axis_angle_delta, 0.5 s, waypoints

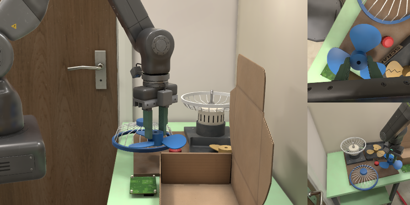R 451 -51 99, 0 0 -100, 93 37 0, 36. Camera 104 -1015 416, 33 92 -23, 94 -33 0

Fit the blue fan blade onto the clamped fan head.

position: 10.1 6.6 9.6; rotation: 0.06 0.93 0.35 0.1; gripper: 0.0
